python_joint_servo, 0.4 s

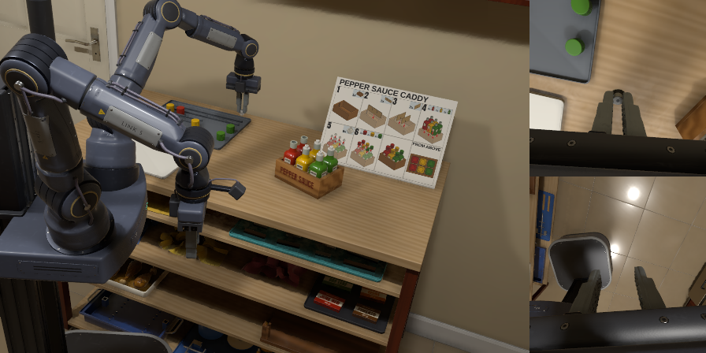R joints -49 2 -61 111 -20 66 -4, 350 -330 241, 0 0 -100, 0 -100 0, 40. L joints 49 30 13 73 -24 67 45, 419 566 159, 0 0 -100, 97 -26 0, 10. Torso joints 584. Base. Camera 453 -1266 962, 3 86 -50, 100 1 7
right.servo_j([-0.849, 0.028, -1.061, 1.934, -0.350, 1.144, -0.071])
right.gripper.move(0.040)
left.servo_j([0.847, 0.521, 0.226, 1.278, -0.423, 1.164, 0.779])
left.gripper.move(0.010)
torso.move(0.584)
base.move(0.000, 0.000, 0.000)

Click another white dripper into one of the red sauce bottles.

right.servo_j([-0.850, 0.025, -1.061, 1.935, -0.352, 1.145, -0.070])
left.servo_j([0.603, 0.671, 0.256, 1.035, -0.495, 1.328, 0.748])
left.gripper.move(0.000)
